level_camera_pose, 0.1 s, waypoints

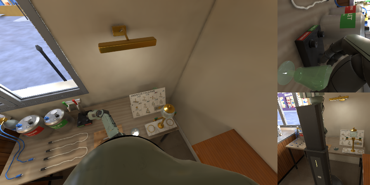R -476 928 474, -27 71 66, -92 0 -38, 71, tips 20 12 148, 31 102 150, 9 103 150, -13 49 80. Base. Head -18 50. Camera 1042, 0 77 64, 100 0 0
R381732368473571566408500462071t500500500i500500500m500500500r500500500 B500500500 E500500

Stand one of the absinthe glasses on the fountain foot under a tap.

R380734370473571566408500462072t500498500r500500501 E496503
